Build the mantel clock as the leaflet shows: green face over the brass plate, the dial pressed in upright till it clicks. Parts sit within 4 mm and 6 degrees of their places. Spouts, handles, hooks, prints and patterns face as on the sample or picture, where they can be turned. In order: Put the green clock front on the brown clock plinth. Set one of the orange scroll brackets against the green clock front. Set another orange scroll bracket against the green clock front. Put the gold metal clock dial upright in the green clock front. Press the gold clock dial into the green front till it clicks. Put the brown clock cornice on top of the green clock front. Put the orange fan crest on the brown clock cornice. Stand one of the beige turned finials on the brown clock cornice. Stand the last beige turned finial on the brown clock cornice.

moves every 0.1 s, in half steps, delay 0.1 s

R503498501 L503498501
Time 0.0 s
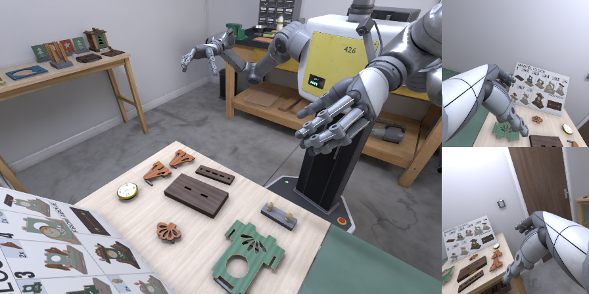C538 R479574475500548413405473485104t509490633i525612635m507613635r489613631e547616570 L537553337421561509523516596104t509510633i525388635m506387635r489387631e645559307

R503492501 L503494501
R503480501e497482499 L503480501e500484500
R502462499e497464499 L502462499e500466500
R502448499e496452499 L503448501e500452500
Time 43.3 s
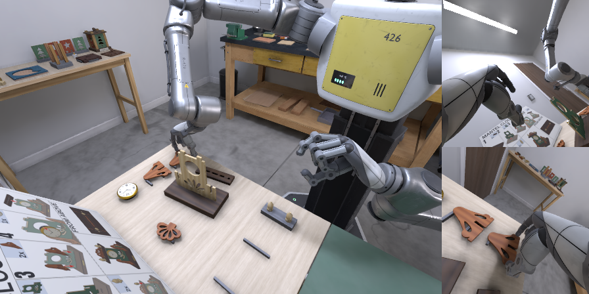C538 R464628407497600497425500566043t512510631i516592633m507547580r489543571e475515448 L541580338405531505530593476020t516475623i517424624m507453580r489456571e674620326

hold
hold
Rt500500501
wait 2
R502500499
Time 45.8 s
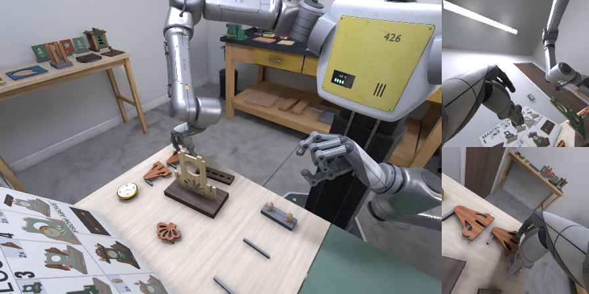C538 R464628407497600497425500566028t515520622i517581624m506547580r489543571e475515447 L541580338405531505530593476020t516475623i517424624m507453580r489456571e674620326

hold
Rt500498501i500502501
Rt499494504i500506504
Rt498491508i500509508
R503494501t498492507i500507507
R503490501t499495504i500504504
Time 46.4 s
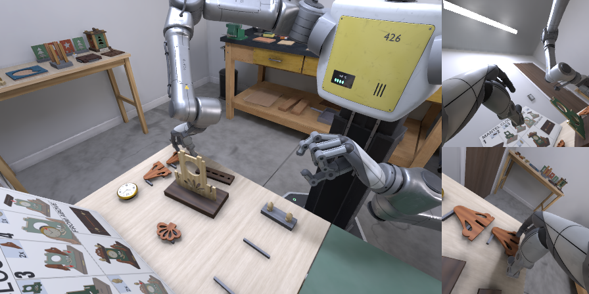C538 R464628407497600497425500566039t513513628i516590630m506547580r489543571e475515448 L541580338405531505530593476020t516475623i517424624m507453580r489456571e674620327

R501486502
R501482502
R503476501
R503474501t500500501
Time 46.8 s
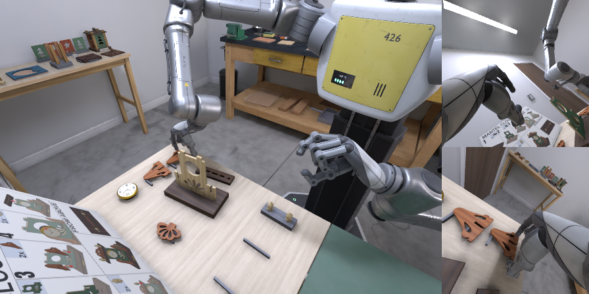C538 R464625407497600497425500566043t512510631i516592632m506547580r489543571e475513449 L541580338405531505530593476020t516475623i517424624m507453580r489456571e674620327

R503474501t500500501
R503480503
R503486501
hold
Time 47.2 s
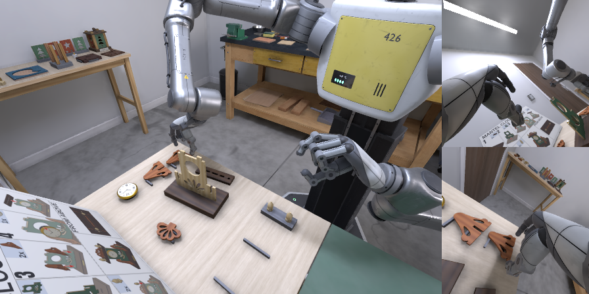C538 R464621407497600497425500566043t512510631i516592632m506547580r489543571e476510451 L541580338405531505529593476020t516475623i517424624m507453580r489456571e674620327

hold
hold
R501492504497502497500
R498486507494502494500
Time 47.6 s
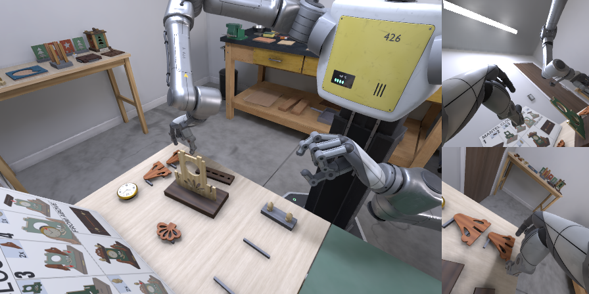C538 R464620407498600497426501567043t512510631i516592632m506547580r489543571e476510451 L541580338405531505530593476020t516475623i517424624m507453580r489456571e674620327

R491484511488504489500
R485490518484506484500
R481500519483508482500
R481510517487506486500
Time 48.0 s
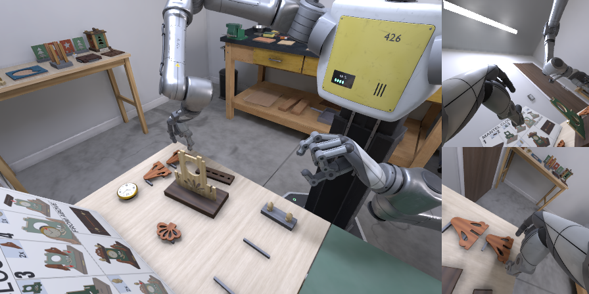C538 R462619409507599487429515569043t512510631i516592632m506547580r489543571e476509463 L541580338405531505529593476020t516475623i517424624m507453580r489456571e674620327

R487514511492504490500
R494512506496502495500
R498506501
hold
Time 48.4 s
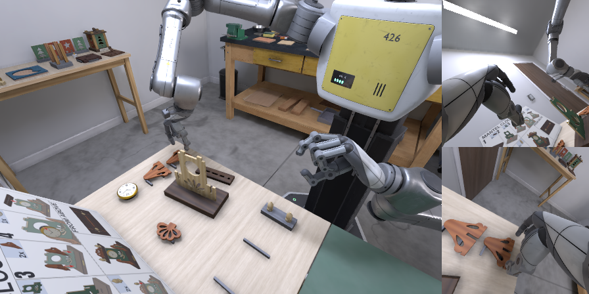C538 R460621411512598483431520570043t512510631i516592632m506547580r489543571e476511466 L541580338405531505530593476020t516475623i517424624m507453580r489456571e674620326

R503498501500500500500
R503498501
hold
R502502499
R504506499
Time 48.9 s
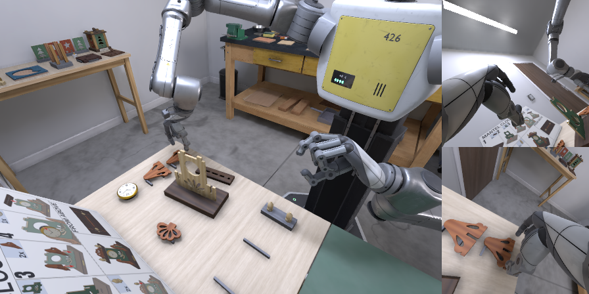C538 R460622411512598483431521570043t512510631i516592632m506547580r489543571e476511466 L541580338405531505530593476020t516475623i517424624m507453580r489456571e674620327

R506514498
R508518497499500498500
R507520495
R505518496
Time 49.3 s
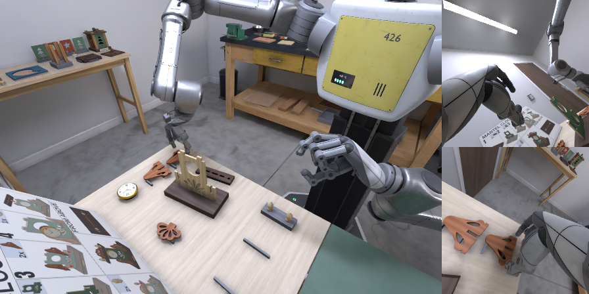C538 R461625410513598483431521570043t512510631i516592632m506547580r489543571e475514465 L541580338405531505530593476020t516475623i517424624m507453580r489456571e674620326

R504514499
R504510499
R504506499
R504504499
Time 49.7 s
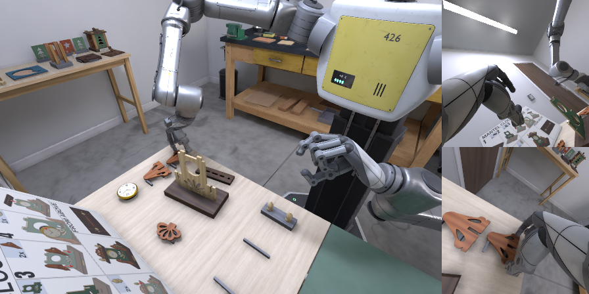C538 R461628409513598483431521570043t512510631i516592632m506547580r489543571e475515463 L541580338405531505530593476020t516475623i517424624m507453580r489456571e674620326

hold
Rt500499500i500500501
hold
hold
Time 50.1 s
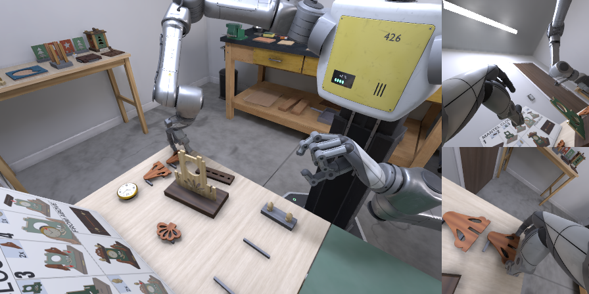C538 R461628409513598483431521570043t512510631i516592633m506547580r489543571e475515463 L541580338405531505530593476020t516475623i517424624m507453580r489456571e674620327

R502504499t501503496i500496496
Rt502506493i500492492
Rt502508492i500491493
R503498501t500505500i500495501
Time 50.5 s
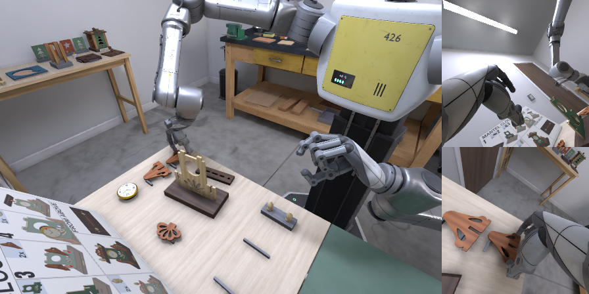C538 R461629409513598483431521570043t513512627i516595627m506547580r489543571e475516463 L541580338405531505530593476020t516475623i517424624m507453580r489456571e674620326

Rt500507502i501487503m501500498r500500498
Rt500510502i502481501m501500496r500500497
Rt500514500i502482499r500500497
Rt501516498m500500497r500500497
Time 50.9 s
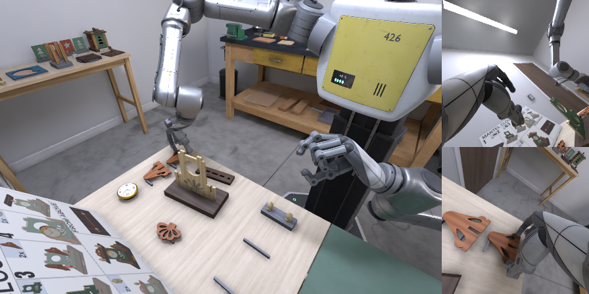C538 R461628409513598483431521570043t512510630i516591630m507547577r489543569e475516463 L541580338405531505529593476020t516475623i517424624m507453580r489456571e674620326

Rt501516497m500500497r500500497 L501498502
R502496499t501515497m500500497r500500497 L494498506
R502492499498498501500t501514497m500500497r500500497 L484498514499502498500
R504484499496496501500t500513497m500500497r500501497 L465498527499504496500
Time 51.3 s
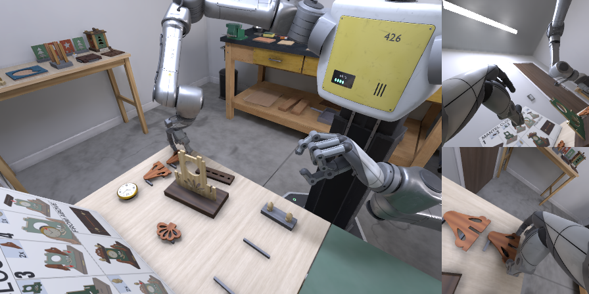C538 R461628409513598483431522569041t513513630i516593631m507547573r489543565e475515463 L539580340405532505530592476020t516475623i517424624m507453580r489456571e672620325

R507474495492492501500t500513497m500500497r500501497e505480515 L449498537498508494500
R513462489487486500500t500513497m500500497r500501497 L434496548497510492500
R518454483481480500500t500513497m500501497r500501498 L424496556497510491500
R522450478477476502500t500513497 L420496562495510491500
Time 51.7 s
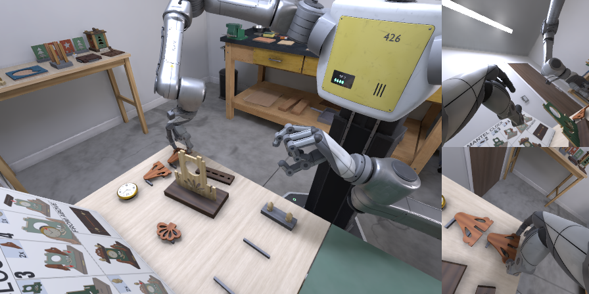C538 R463621406514596475425527560041t513513631i516593631m507547569r489545561e477510469 L526579349407537510533591473020t516475623i517424624m507453580r489456571e656615311

R525450474473474501500t500513497m500501499r500502499 L418496562495510491500
R525450474471472502500t500513497m500501499 L418496562497510491500
R525450474471470502500t500513497 L418496562497510491500
R525450474473470501500t500513497 L419496560497512491500e381452475
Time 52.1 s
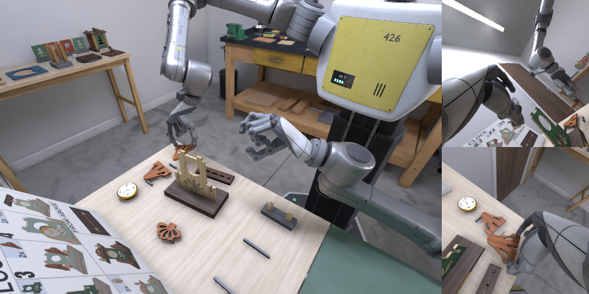C538 R468611401520590461415535538042t513513631i516593631m507549568r489547560e480506481 L509580362411542515536588468020t516475623i517424624m507453580r489456571e631608302

R524448471473470501500t500513497 L421496559497512491500e384450483
R524448471471472502500t500513497 L429496552497510491500
R524450473471470502500t500513497 L441496544497508492500
R522450473471470502500t500513497 L462494530
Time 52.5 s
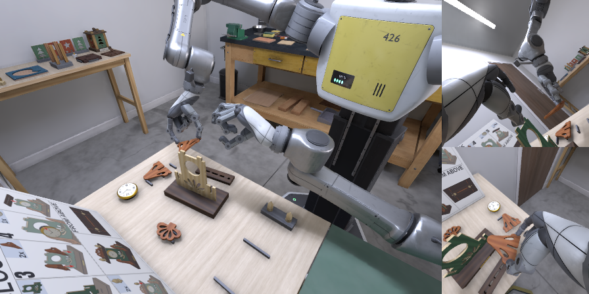C538 R473600394528581449409539512042t513513631i516593631m507549567r489547560e484505491 L493580373415548521539584464020t516475623i517424624m507453580r489456571e611599300

R522452473473470501500t500513497e515496531 L479496520499502498500
R522456473475474500500t500513497 L493496509
R519462476477478502500t500513497 L499498503
R513472483484484501500t500513497
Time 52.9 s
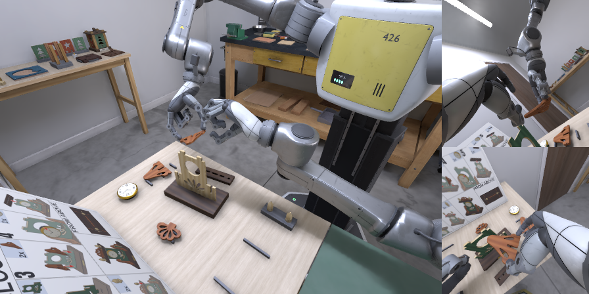C538 R477591388538572442408538488042t513513631i516593631m507549567r489547560e487504497 L490579375416549521540584463020t516475623i517424624m507453580r489456571e606598301

R507482491490490501500t500513497
R505490496t500513497
R504496499497498499500t500513497
Rt500513497
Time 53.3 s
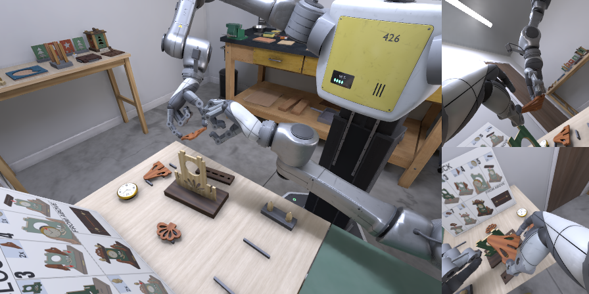C538 R478589387540570441409537481042t513513631i516593631m507549567r489547560e487504498 L490579376416549521540584463020t516475623i517424624m507453580r489456571e606598301

R504500499t500513497
Rt500513497 Lt500498500i500502500
Rt500513497 L502500499503500501500t501494500i500505500
Rt500513497 L499504498507498502500
Rt500513497 L495512498514496504500t501494500i501505500
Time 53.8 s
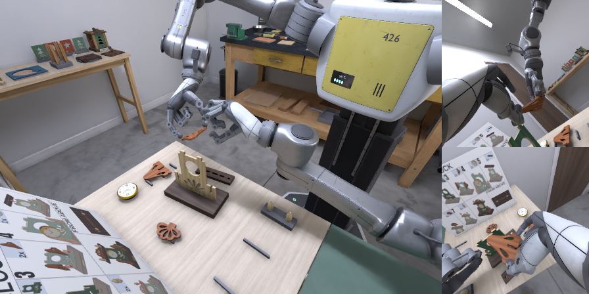C538 R478589387541569440409537481042t513513631i516593631m507549567r489547560e487505498 L490580376415549522539585464015t516471623i518427624m507453580r489456571e607600303

Rt500513497 L493516498517494507500t501495500i501505500
Rt500513497 L489520499517494507500t501494500i501505500
Rt500513497 L485520501515494506500t501494500i500505500
Rt500513497 L480516503510496503500t501495500i500505500
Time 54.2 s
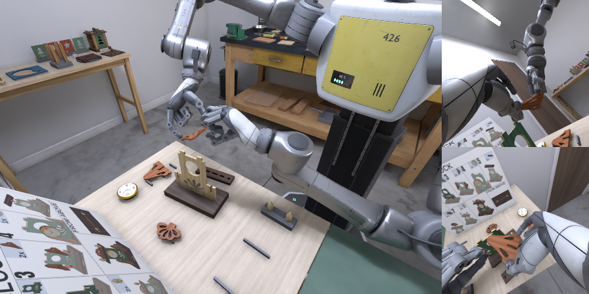C538 R478589387541569440409537481042t513513631i516593631m507549567r489547560e487505498 L487583375413543524538589475005t517464623i519433624m507453580r489456571e611614319

Rt500513497 L480514505t501494500i500505500
Rt500513497 L480510505t501494500i501505500
Rt500513497 L484506503t501495500i501505500
Rt500513497 L490502501t501496500i501505500
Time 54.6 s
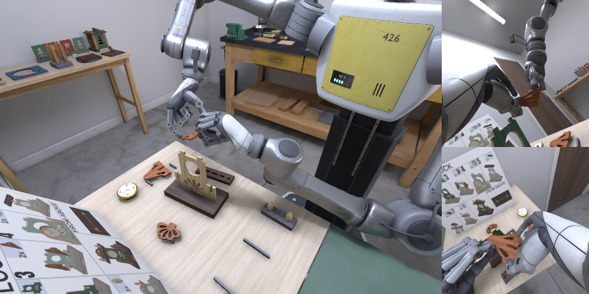C538 R478589387541569441409537481042t513513631i516593631m507549567r489547560e487505498 L482586376412542524537590478000t518458623i519438624m507453580r489456571e609618326

Rt500513497 L496500501t501495498i501505497
Rt500512497 L501500502t501485493i502514491m500500497r500500497
Rt500512497 Lt503477487i504521485
Rt500512497 Lt503475487i505522486m500500496r500500497
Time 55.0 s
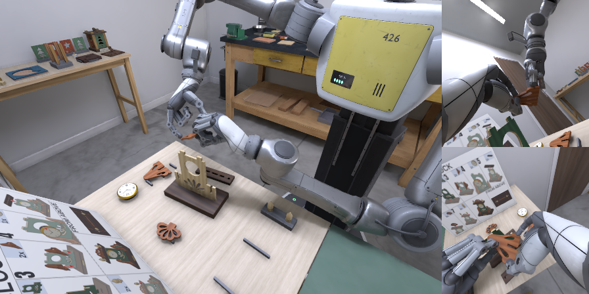C538 R478589387541569441409537481042t513513631i516593631m507549567r489547560e487505498 L481587377412542524537590478000t518457622i519440623m507453578r489456570e609618327

Rt500512497 Lt503476487m500500497r500500497
Rt500509498i501487499 Lt503476487m500500497r500500497
Rt500503499i500495500 Lt503476487m500500497r500500497
R506500498t500500501i500501500 Lt503476487m500500497r500499497
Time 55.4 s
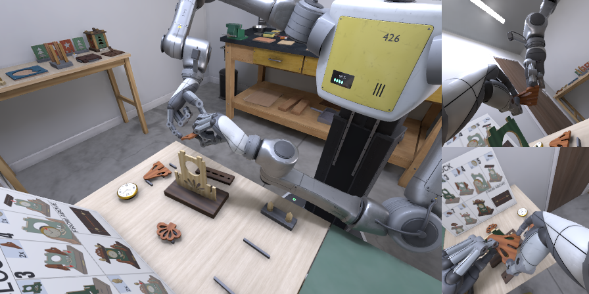C538 R478589387541569441409537481042t513513631i516593631m507549567r489547560e487505498 L481587377412542524537590478000t519456622i519440623m507453574r489456566e609618327

Rt500499501i500501501 Lt503476487m500500497r500499497
R503496501t499499502i500502502 Lt503476487m500500497r500499497
R499492504i500502502 Lt503475487m500500497r500499497
R498490507t499496502i500504503 Lt503476487m500499497
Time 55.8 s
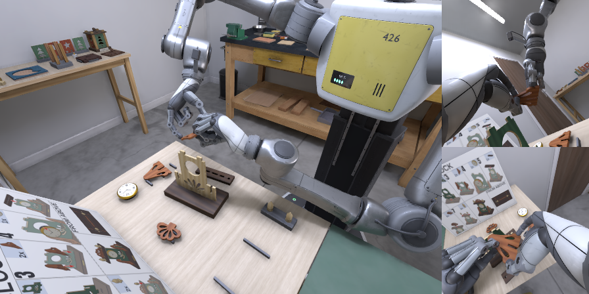C538 R478588387541569440409537481044t512512632i516595632m507549567r489547560e487505499 L481587377412542524537590478000t519456622i519440623m507453571r489455562e609618327

R498486511m500500501r500499501 Lt503476487r500499499
R494480515t499497501i500501502m500499506r500498505 L506498500498498501500t503476487r500499499
R491478518t499498500i500499501m500498508r500499506 L515498501493494498500t503476487m500499499
R491478518t500498500i500498501m500498508r500499506 L526498502485490494500t503476487
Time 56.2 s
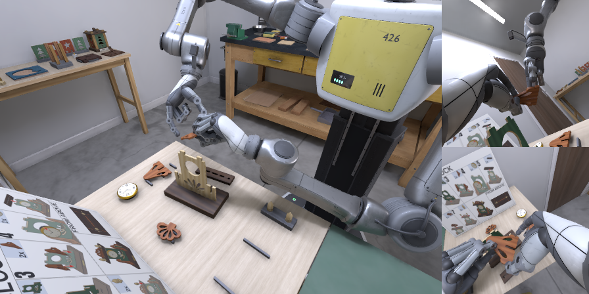C538 R476586390541569441409537481048t512508634i516598635m507548571r489545563e490504503 L482587377412542523537590478000t519456622i519440623m507452568r489454560e609617325

R494482513m500500506r500499506 L534500501478486493500t503476487e492444416
R498488507m500500504 L542502498473484490500t503476487e486434412
Rt500499500m500501503r500499503 L544502493471484489500t503476487e485432420
L545506489470482487500t503476487e483438434
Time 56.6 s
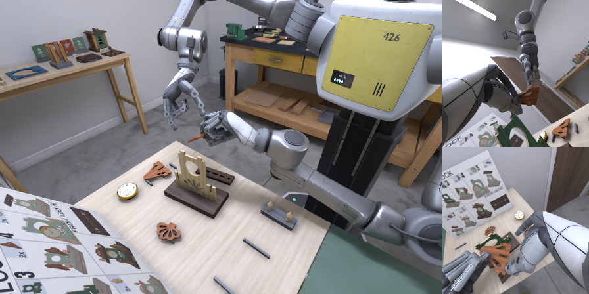C538 R475583392541569441409537481049t511507634i516596636m507547579r489544570e491504505 L489588376413549507545583468000t519456622i519440623m507451567r489454560e608605309

L543506485468482488500t503476487
R503498501 L542506481468482486500t503476487
L536506477468482486500t503476487
L532508476469482485500t503476487
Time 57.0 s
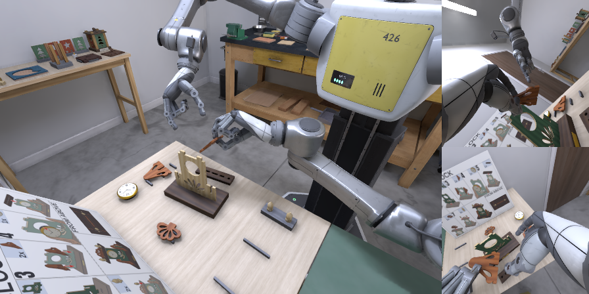C538 R474583392541569441409537481049t511506634i516596636m507547580r489543571e491504506 L497590372419556484557570457000t519456622i519440623m507451567r489454560e605596300

L527508474469484485500t503476487
L522508473468484486500t503476487e474462486
L517508475468484486500t503476487
L510508475469484485500t503476487
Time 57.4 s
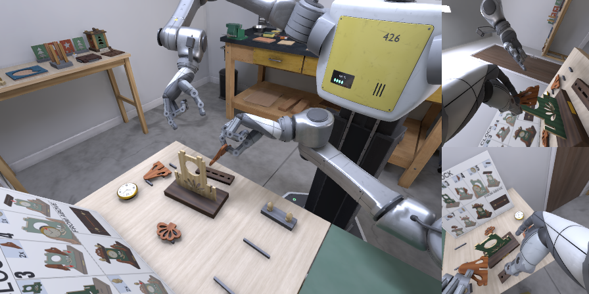C538 R474583392541569440409537481049t511506634i516596636m507548580r489543571e491504506 L502592365427557462568554450000t519456622i519440623m507451567r489454560e600589298

L505510477469484483500t503476487
L497508480467486484500t503476487
L488508483468486486500t503476487e451470513
L480510484469486485500t503476487
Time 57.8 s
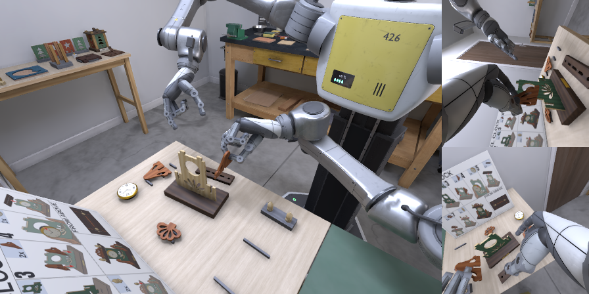C538 R474583392541569440409537481049t511506634i516596636m507548580r489543571e491504506 L503594360438553442578534448000t519456622i519440623m507451567r489454560e592584299

L473510488472488486500t503476487
L468512492477490489500t503476487
L466512495483492493500t503476487
L472512497490496495500t503476487
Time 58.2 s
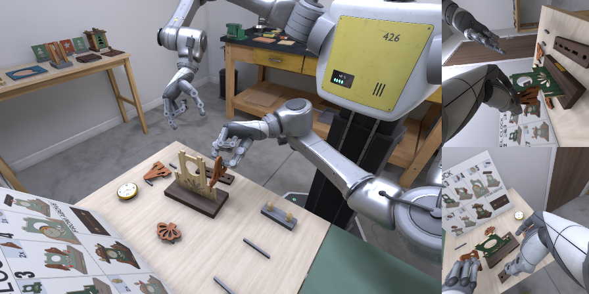C538 R474583392541569440409537481049t511506634i516596636m507548580r489543571e491504506 L496597357448546428585517450000t519456622i519440623m507451567r489454560e584581304

L480510498495498498500t503476487
L489506499t503476487
L497502499t503476487
Lt503476487
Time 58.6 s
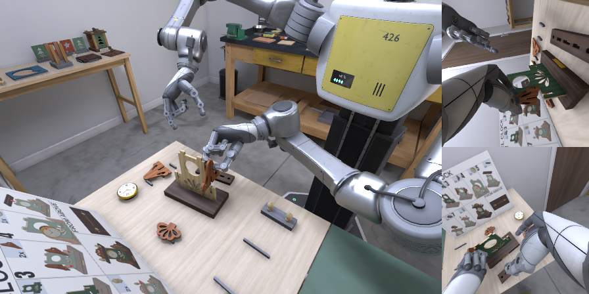C538 R474583392541569440409537481049t511506634i516596636m507548580r489543571e491504506 L492599356450544426586514451000t519456622i519440623m507451567r489454560e582581306

Lt503476487
Lt503475487
Lt503475487
Lt503476487
R504498499 Lt503476487
Lt503476487
R506496498 Lt503476487
Lt503476487
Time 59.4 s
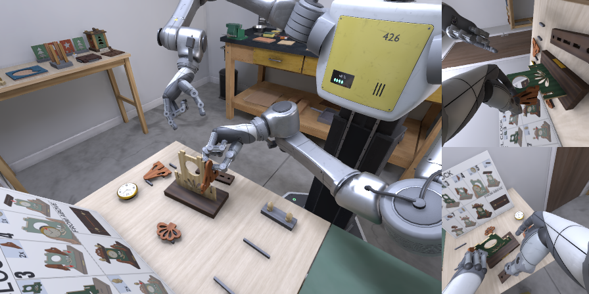C538 R475583392541569440409537481049t511506634i516596636m507548580r489543571e491504505 L492599356450545426586514451000t519456622i519440623m507451567r489454560e582581306

R504498499 Lt503476487
Lt503476487
Lt503476487
L504502501t503476487
L504506501502498499500t503476487
L504510501t503476487
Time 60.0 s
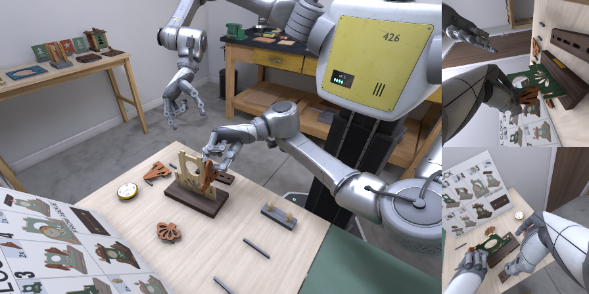C538 R475583392541569440409537481049t511506634i516596636m507548580r489543571e491504505 L492599356450545426586514451000t519456622i519440623m507451567r489454560e582581306

L504510501501498502500t503476487
L504510501501498502500t503476487
L504508501t503476487e498500501
L504508501t503476487
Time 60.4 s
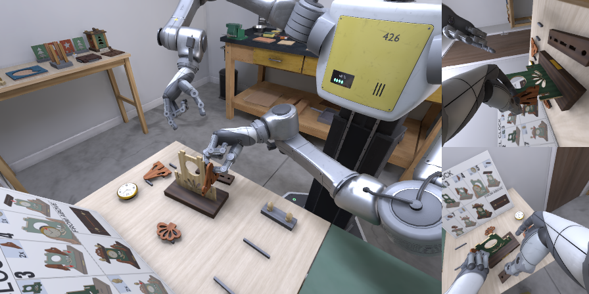C538 R475583392541569440409537481049t511506634i516596636m507548580r489543571e491504505 L493602356451545425587515452000t519456622i519440623m507451567r489454560e583583307

L502506499t503476487
Lt503476487
Lt503476487
L502500499t503476487
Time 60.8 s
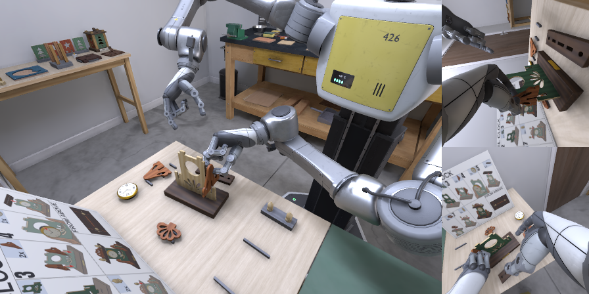C538 R475583392541569440409537481049t511506634i516596636m507548580r489543571e491504505 L493602357451545425587515452000t519456622i519440623m507451567r489454560e582582307

Lt503476487
Lt503476487
L504498499t503476487
Lt503476487
Lt503476487
Lt503476487
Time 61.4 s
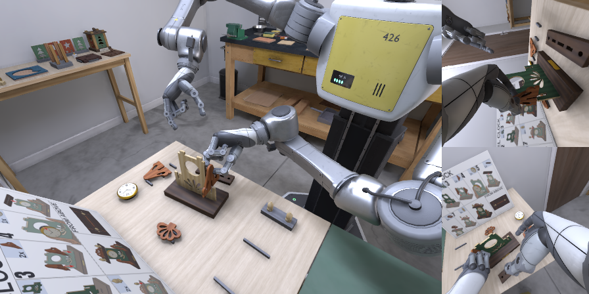C538 R475583392541569440409537481049t511506634i516596636m507548580r489543571e491504505 L493602356451545425587515452000t519456622i519440623m507451567r489454560e583582307

Lt502481491i504517491
L504500499500504500500t500493497i501506497
L504502499500508500500t500501500i500499500
L504502499500508500500
Lt500501500
Lt500501500i500500499
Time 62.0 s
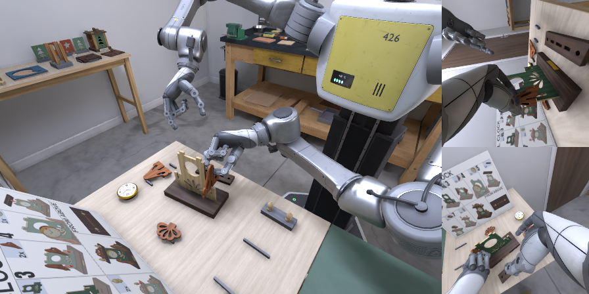C538 R475583392541569440409537481049t511506634i516596636m507548580r489543571e491504505 L493603356448545427585514449000t518458622i519438624m507451567r489454560e584582305

Lt500503500i500498500
Lt499507500i499494500m500501504r500501503
L503492501t499507500i499494500m500502507r500501506
L505478502i499497500m500502508r500501507
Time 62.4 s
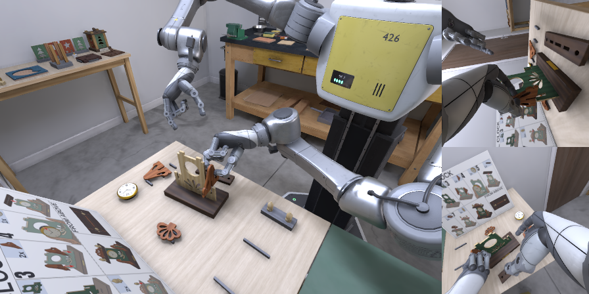C538 R475583392541569440409537481049t511506634i516596636m507548580r489543571e491504505 L493603356448545427585514449003t518463622i518435623m507452570r489454562e584582305

L506464504500498500500t500502500m500501508r500501506
L506454506r500501505
L507448508498496501500r500501504e479476505
L506454506m499499502
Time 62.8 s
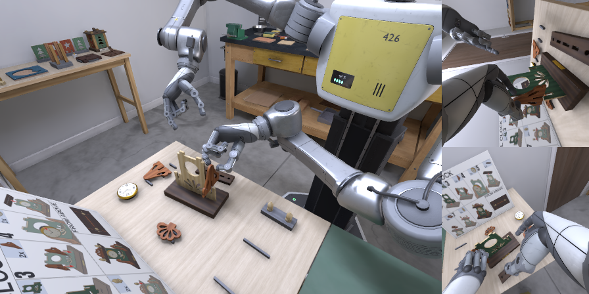C538 R475583392541569440409537481049t511506634i516596636m507548580r489543571e491504505 L493596357449545427585514449006t517466622i518433624m507453579r489456569e581579305

L504466505
L503482501
hold
L504496499
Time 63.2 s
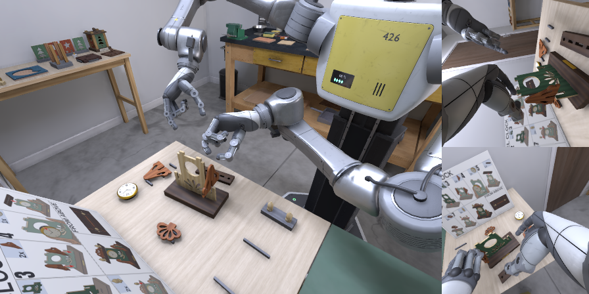C538 R475583392541569440409537481049t511506634i516596636m507548580r489543571e491504505 L494590358450545426586514450007t517466622i518433624m506453580r489456571e579577306

hold
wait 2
Lt500497501i500497501m500500502
Lt503482502i498477506m499498519r500501507
Lt508455496i503442501m498472548r499493534
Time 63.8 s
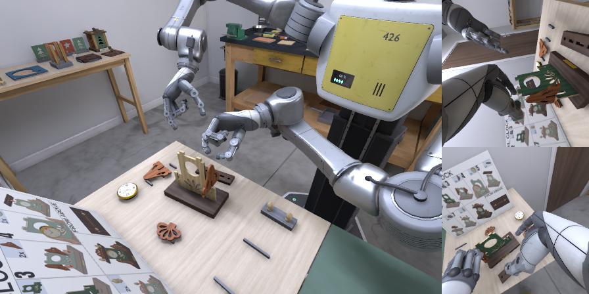C538 R475583392541569440409537481049t511506634i516596636m507548580r489543571e491504505 L494590358450545426586514450005t518461624i518426626m506453585r489457573e579576306

Lt511441484i507429489m498416548r495450557
Lt510449478i508441477m499386509r493394531
Li508474484r493402503
Lt503489491i505491492
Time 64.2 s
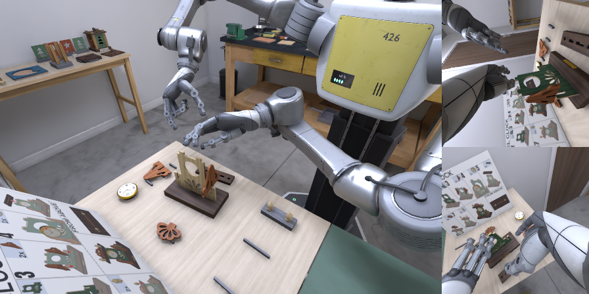C538 R475583392541569440409537481049t511506634i516596636m507548580r489543571e491504505 L494590358450545426586514450037t529401607i525351611m504344620r483364622e579576306

Lt500499499i502502502m500493493
Lt499507502i494524518m500522515r500506505
Lt497522498i490560529m499573521r502547518
Lt494541488i492584521m501606487r506593498
